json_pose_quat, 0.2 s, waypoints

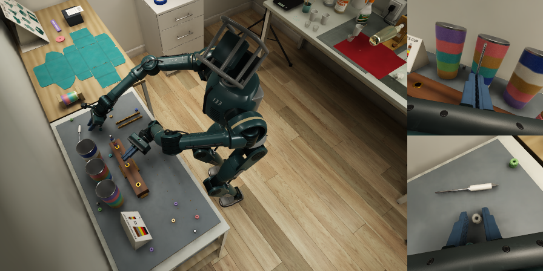R 743 -260 41, 65 0 -76, 0 -100 0, 26. L 581 50 127, 86 50 -13, 50 -86 1, 2. Base. Camera 408 753 1287, -17 -51 -84, -95 32 -1
{"right": {"position": [0.743, -0.260, 0.041], "rotation": [0.000, 0.938, 0.000, 0.346], "gripper": 0.026}, "left": {"position": [0.581, 0.050, 0.127], "rotation": [0.169, -0.725, -0.199, -0.637], "gripper": 0.002}, "base": [0.000, 0.000, 0.000]}

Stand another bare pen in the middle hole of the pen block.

{"right": {"position": [0.743, -0.259, 0.033], "rotation": [0.003, 0.940, 0.001, 0.341]}, "left": {"position": [0.581, 0.050, 0.110], "gripper": 0.000}}
